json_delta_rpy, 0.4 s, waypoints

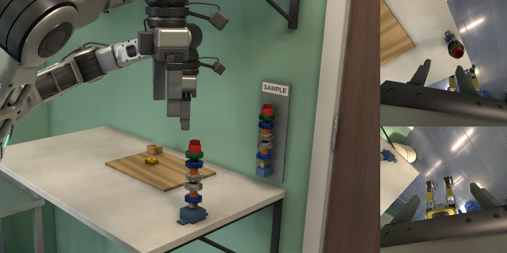R 382 -129 1226, 0 0 -100, 0 -100 0, 110. L 503 227 1090, 0 0 -100, -19 -98 0, 55. Base. Camera 225 -895 1402, 24 93 -27, 97 -25 3

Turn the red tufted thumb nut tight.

{"right": {"position": {"x": 0.0, "y": 0.3, "z": -0.1}}, "left": {"position": {"x": -31.0, "y": 56.9, "z": 2.9}, "rotation": {"roll": -0.1, "pitch": 0.1, "yaw": 13.1}}, "base": {"forward": 0.1, "left": 0.1, "turn_left": 0.0}}
